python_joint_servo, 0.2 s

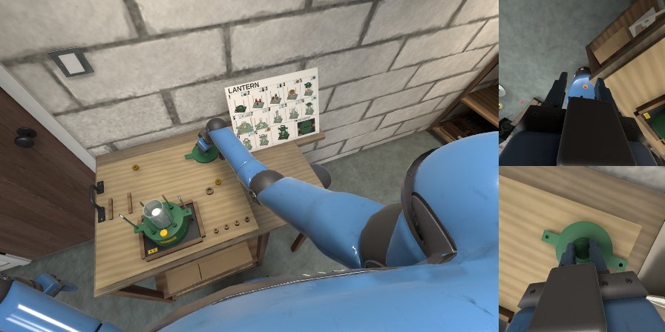R joints -10 39 47 11 -58 -23, 739 -61 54, 43 25 -87, 49 -87 0, 28. L joints 45 -2 117 0 -111 -8, 327 462 82, 6 6 -100, 60 -80 -1, 54. Torso joints 721. Base. Camera 97 -26 815, 52 -20 -83, -36 -93 0
right.servo_j([-0.177, 0.680, 0.825, 0.196, -1.018, -0.402])
right.gripper.move(0.028)
left.servo_j([0.783, -0.028, 2.043, -0.003, -1.929, -0.136])
left.gripper.move(0.054)
torso.move(0.721)
base.move(0.000, 0.000, 0.000)

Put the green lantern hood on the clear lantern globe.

right.servo_j([-0.180, 0.640, 0.979, 0.194, -1.111, -0.377])
right.gripper.move(0.022)
left.servo_j([0.784, -0.029, 2.045, -0.003, -1.929, -0.137])
